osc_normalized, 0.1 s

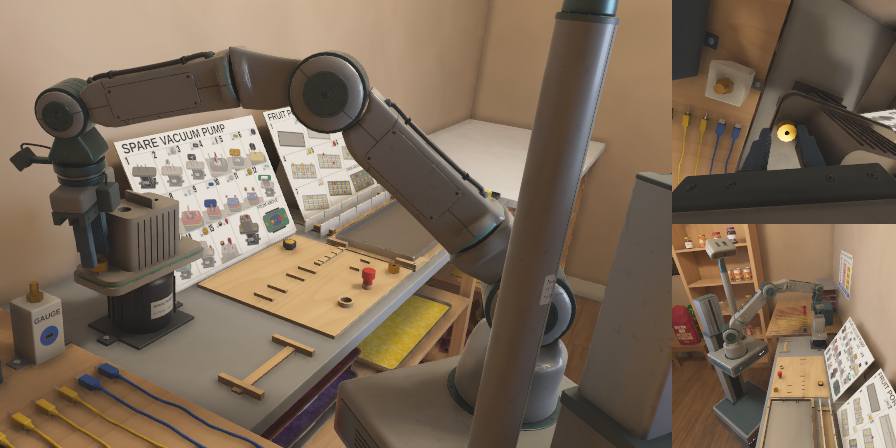R 425 515 162, 7 -10 -99, 86 -49 11, 32. Base. Camera -482 594 563, 82 -44 -35, -44 -89 9

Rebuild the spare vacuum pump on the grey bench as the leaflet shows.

[-0.001, -0.001, -0.003, -0.023, 0.027, 0.334, 0.41, 0.000, 0.000, 0.000]
